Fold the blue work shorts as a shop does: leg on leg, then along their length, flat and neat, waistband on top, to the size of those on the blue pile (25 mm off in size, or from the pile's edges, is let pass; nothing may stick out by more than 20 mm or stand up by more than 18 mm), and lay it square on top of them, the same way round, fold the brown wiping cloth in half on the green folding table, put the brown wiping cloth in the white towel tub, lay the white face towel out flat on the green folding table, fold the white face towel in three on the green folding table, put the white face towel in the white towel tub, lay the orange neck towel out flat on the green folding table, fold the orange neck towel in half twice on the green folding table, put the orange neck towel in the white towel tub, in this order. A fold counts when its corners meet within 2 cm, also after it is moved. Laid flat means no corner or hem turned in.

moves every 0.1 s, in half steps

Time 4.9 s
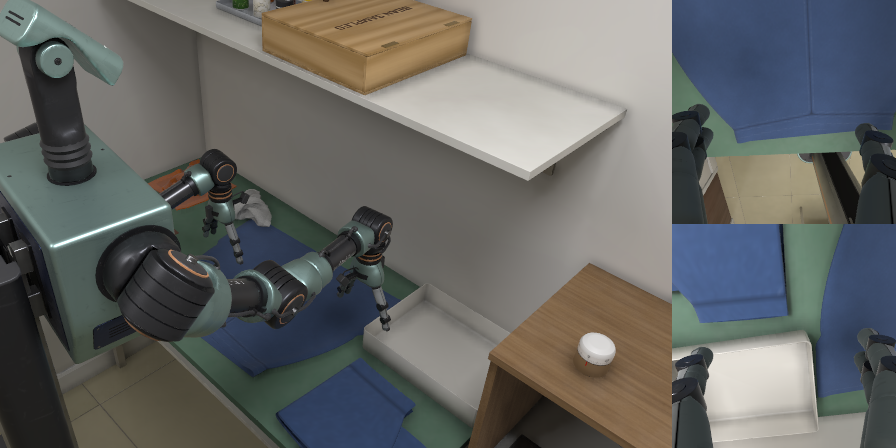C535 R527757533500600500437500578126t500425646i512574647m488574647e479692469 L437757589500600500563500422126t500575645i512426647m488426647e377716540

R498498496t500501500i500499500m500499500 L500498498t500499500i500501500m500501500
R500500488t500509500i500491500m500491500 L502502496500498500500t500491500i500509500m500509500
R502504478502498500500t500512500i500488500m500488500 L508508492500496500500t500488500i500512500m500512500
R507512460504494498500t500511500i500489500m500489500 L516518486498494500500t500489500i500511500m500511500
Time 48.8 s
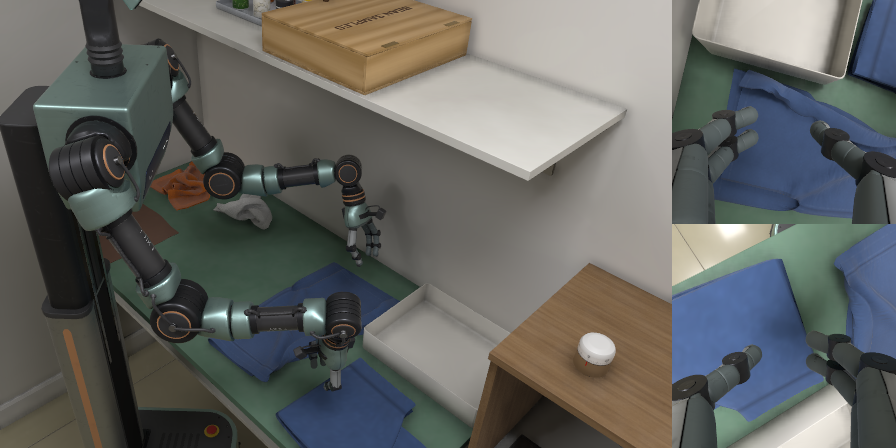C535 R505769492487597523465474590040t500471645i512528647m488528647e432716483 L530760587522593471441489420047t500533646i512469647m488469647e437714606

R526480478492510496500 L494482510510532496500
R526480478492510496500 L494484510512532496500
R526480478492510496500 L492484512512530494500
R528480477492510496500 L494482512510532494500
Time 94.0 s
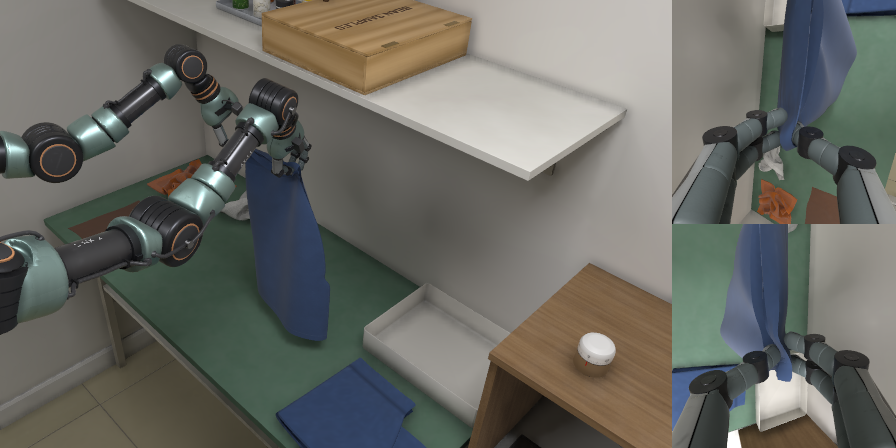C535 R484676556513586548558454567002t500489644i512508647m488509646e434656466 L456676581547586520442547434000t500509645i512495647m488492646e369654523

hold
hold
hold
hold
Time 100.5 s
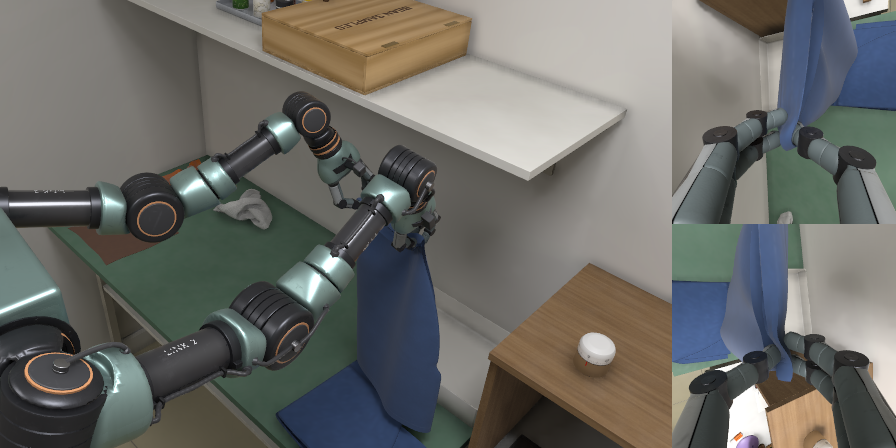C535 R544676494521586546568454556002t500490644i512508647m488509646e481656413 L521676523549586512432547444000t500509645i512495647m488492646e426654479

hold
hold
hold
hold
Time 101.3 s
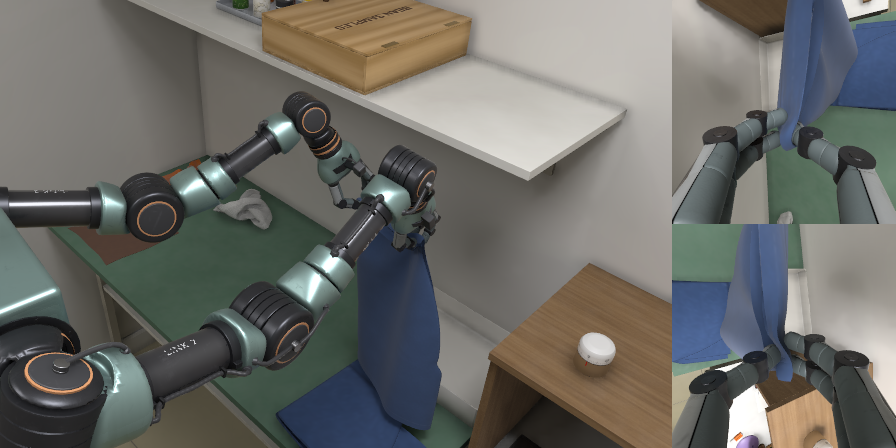C535 R544676494521586546568454556002t500490644i512508647m488509646e481656413 L521676523549586512432547444000t500509645i512495647m488492646e426654479

hold
hold
hold
hold
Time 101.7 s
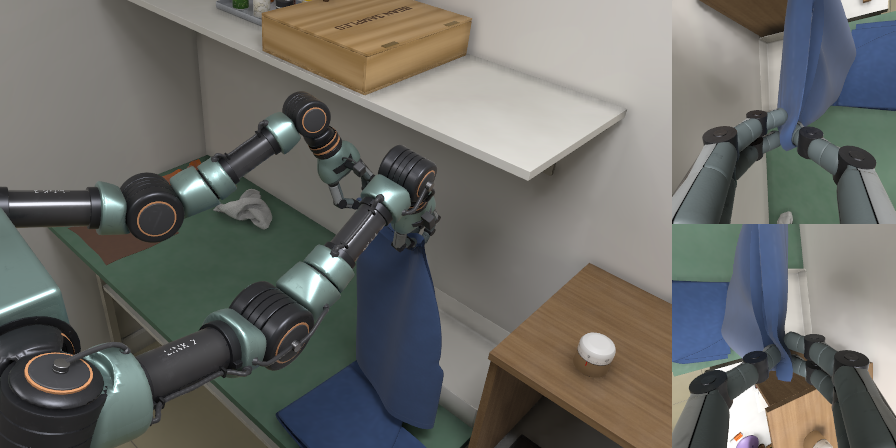C535 R544676494521586546568454556002t500490644i512508647m488509646e481656413 L521676523549586512432547444000t500509645i512495647m488492646e426654479

hold
hold
hold
hold
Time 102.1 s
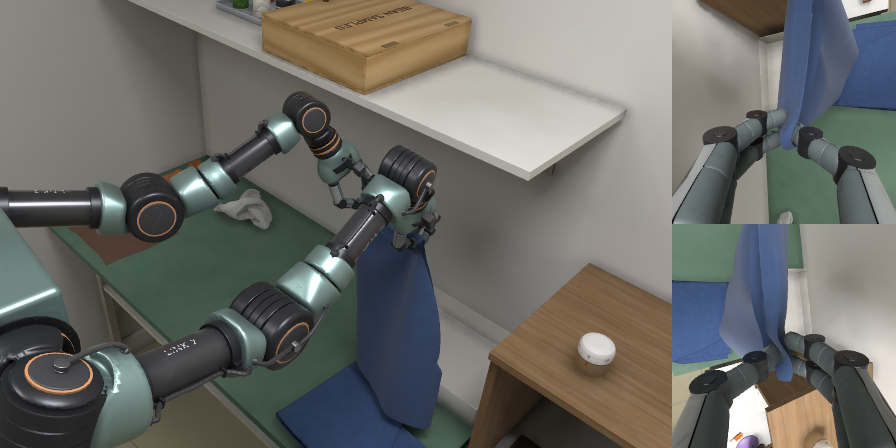C535 R544676494521586546568454556002t500490644i512508647m488509646e481656413 L521676523549586512432547444000t500509645i512495647m488492646e426654479

hold
hold
hold
hold
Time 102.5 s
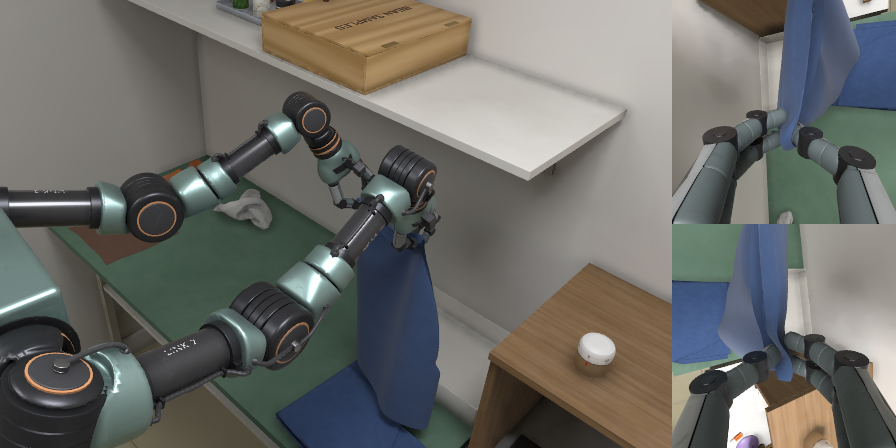C535 R544676494521586546568454556002t500490644i512508647m488509646e481656413 L521676523549586512432547444000t500509645i512495647m488492646e426654479

hold
hold
hold
hold
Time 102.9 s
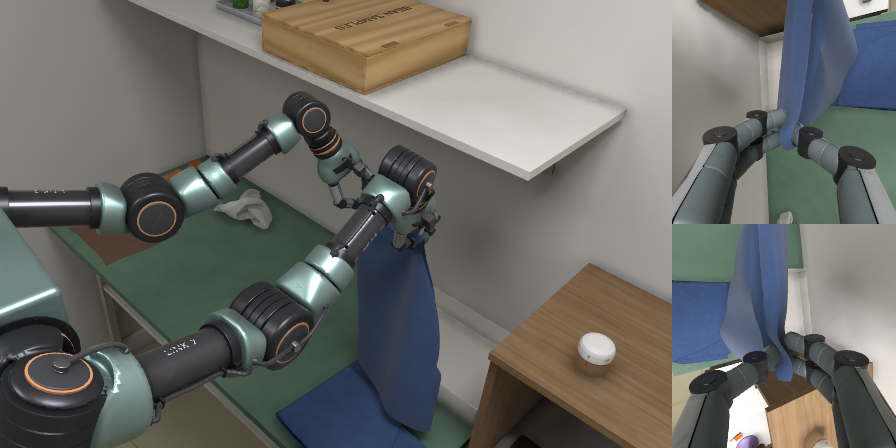C535 R544676494521586546568454556002t500490644i512508647m488509646e481656413 L521676523549586512432547444000t500509645i512495647m488492646e426654479

hold
hold
hold
hold
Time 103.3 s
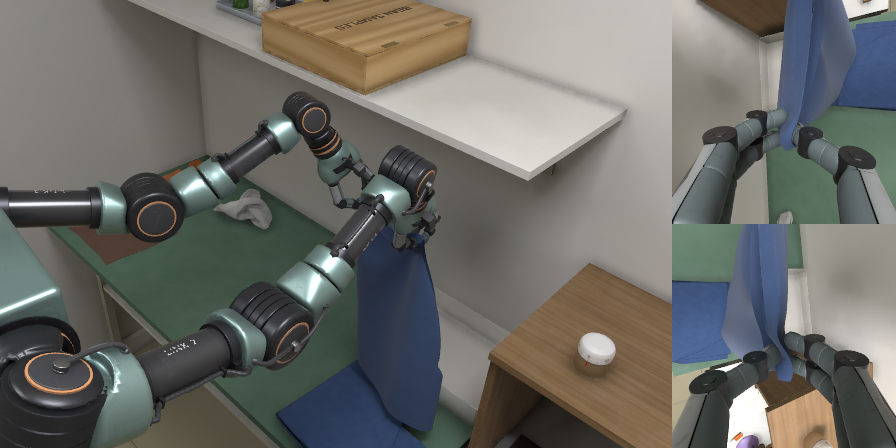C535 R544676494521586546568454556002t500490644i512508647m488509646e481656413 L521676523549586512432547444000t500509645i512495647m488492646e426654479

hold
hold
hold
hold
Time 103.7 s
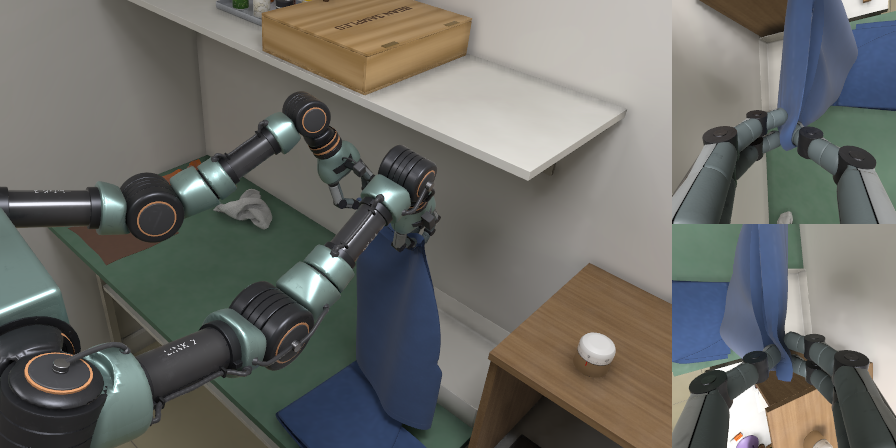C535 R544676494521586546568454556002t500490644i512508647m488509646e481656413 L521676523549586512432547444000t500509645i512495647m488492646e426654479

hold
hold
hold
hold
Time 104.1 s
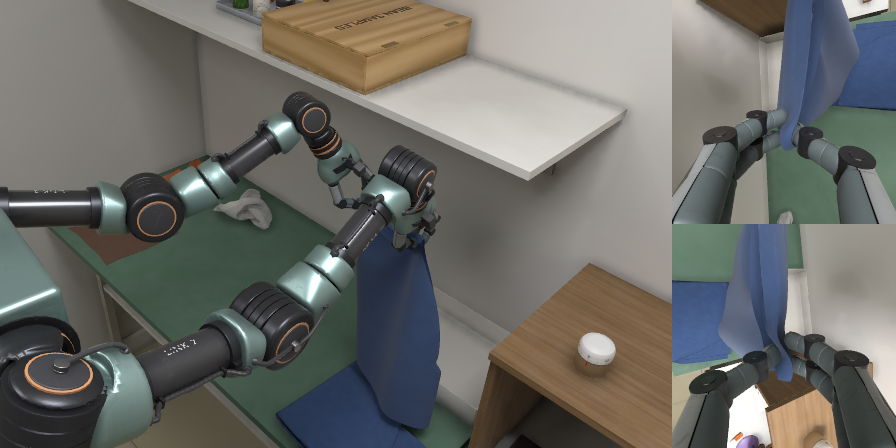C535 R544676494521586546568454556002t500490644i512508647m488509646e481656413 L521676523549586512432547444000t500509645i512495647m488492646e426654479

R500500500 L496500502
R502502504500500498500 L498504506
R504506508502498498500 L500508510502498498500
R506510510502498496500 L500512514
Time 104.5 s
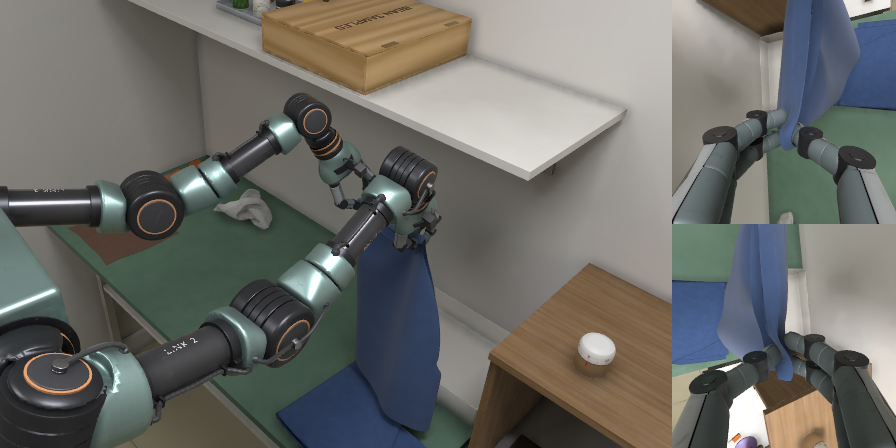C535 R545677495521586546568453557002t500490644i512508647m488509646e482655413 L521677524550586513432548444000t500509645i512495647m488492646e425653480

R506514510502498496500 L498516514502498498500
R504516508502498496500 L496518512502498496500
R502516502 L494520508502498498500
R498516496 L492518502
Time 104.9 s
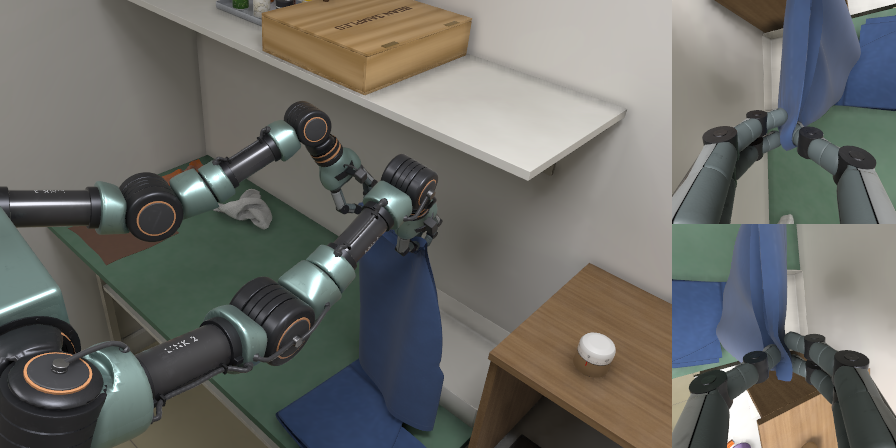C535 R547682498522585548566451557002t500490644i512508647m488509646e482655414 L522682527551585514434549443000t500509645i512495647m488492646e425655481

R494516490498498500500 L488516496500498502500
R490518486496498502500 L484518492498498504500
R486516482496500504500 L482518488496500504500
R482516480496502504500 L478516486496500504500
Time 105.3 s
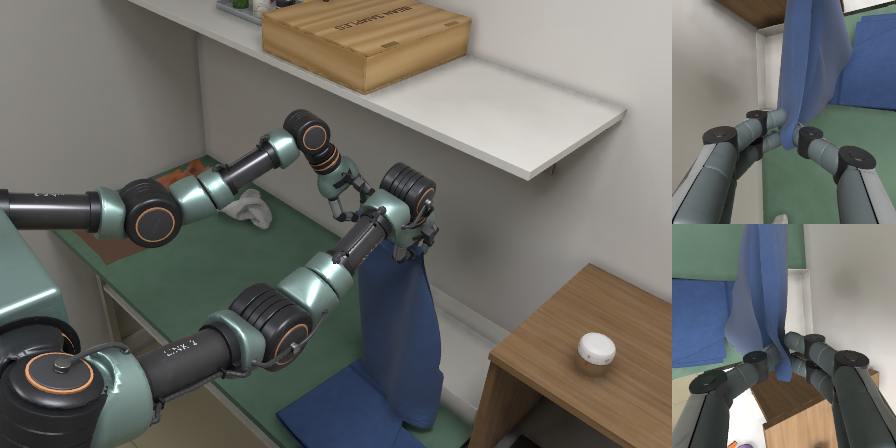C535 R545686497520586546567454558002t500490644i512508647m488509646e481658413 L520686525549586513433547442000t500509645i512495647m488492646e424658480

R482516480496500504500 L476516484498500504500
R480518480496500504500 L476518484498500506500
R482516478496500504500 L476518486496500506500
R482516480496500504500 L478516486496500506500
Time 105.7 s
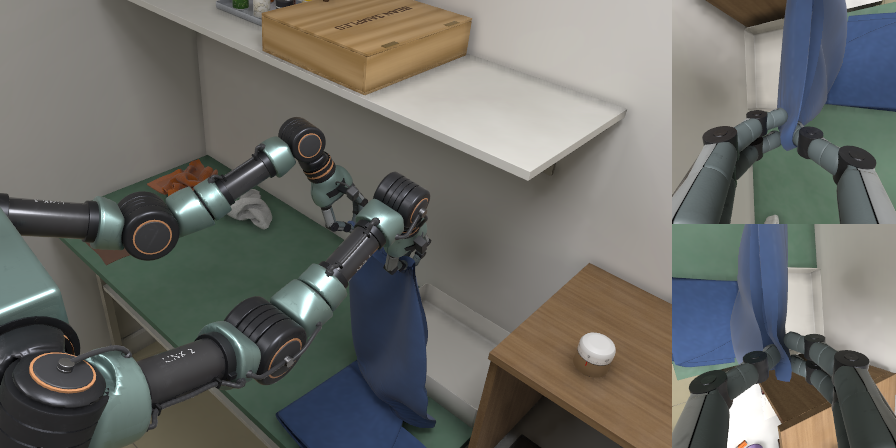C535 R541690493517588544568457559002t500489644i512508647m488509646e479663412 L516690522546588511432543440000t500509645i512495647m488492646e423663478

R484516482494500504500 L478516486496500506500
R484516482494500506500 L480514488496500506500
R484514480494500506500 L480514488496500506500
R484514480494500504500 L478514486496500506500
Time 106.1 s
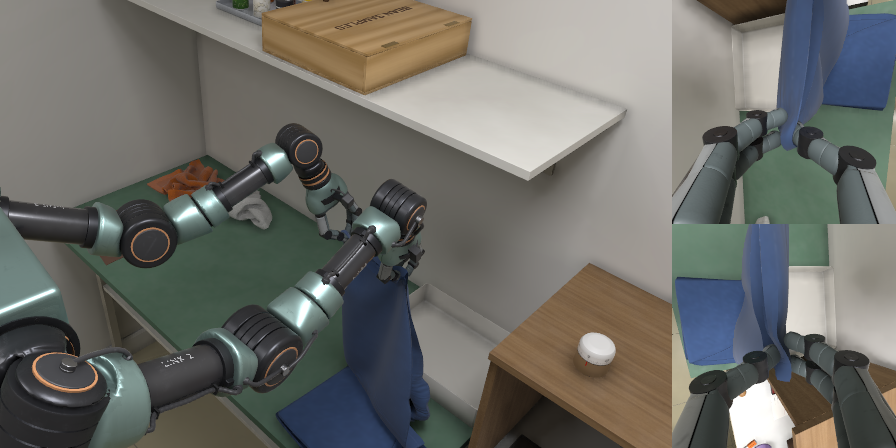C535 R538694490513590541570462561002t500489644i512508647m488509646e477666411 L513694519542590508430538439000t500509645i512495647m488492646e422666476

R482514480496500504500 L478514486496500506500
R482514480496502506500 L478514486496500506500
R482514480494502506500 L478516486496500506500
R484512482494500504500 L480514486496500506500
